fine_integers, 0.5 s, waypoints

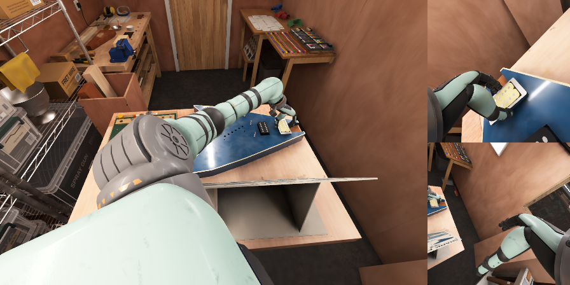R 341 38 573, 0 0 -100, 100 0 0, 81, tips 13 -10 103, 18 89 104, 3 90 105. L 576 419 57, -2 -1 -100, -91 42 1, 41, tips 13 -12 105, 20 -66 105, 5 -66 105. Base. Head 60 49. Camera 33 70 603, 32 57 -75, 87 -50 0
34132,3768,57332,-22192,-22232,22,8060,1259,-1032,10330,1784,8897,10429,338,8961,10529,57638,41885,5679,16809,-26305,32,4150,1268,-1158,10453,1994,-6567,10544,544,-6569,10508,0,0,0,10519,8505

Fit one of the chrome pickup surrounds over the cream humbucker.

34111,3765,57339,-22191,-22232,23,8060,1258,-1031,10331,1785,8896,10429,337,8960,10529,57649,41908,5335,16808,-26305,27,2875,1318,-1096,10452,1990,-6570,10543,547,-6566,10502,0,-2,2,10494,8487
